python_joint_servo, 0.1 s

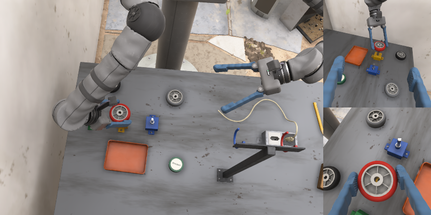R joints 105 -21 132 85 -70 -113 42, 499 -212 106, -32 51 -80, 85 53 0, 72. L joints 58 62 -51 118 -79 61 -59, 475 102 305, 12 -89 -45, -99 -11 -5, 124. Camera 855 -126 1130, -35 5 -93, -2 100 7
right.servo_j([1.824, -0.363, 2.310, 1.478, -1.225, -1.974, 0.729])
right.gripper.move(0.072)
left.servo_j([1.018, 1.074, -0.889, 2.068, -1.374, 1.070, -1.024])
left.gripper.move(0.124)

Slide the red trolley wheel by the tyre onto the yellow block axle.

right.servo_j([1.796, -0.368, 2.306, 1.444, -1.233, -1.975, 0.705])
right.gripper.move(0.062)
left.servo_j([1.018, 1.074, -0.889, 2.068, -1.373, 1.070, -1.025])
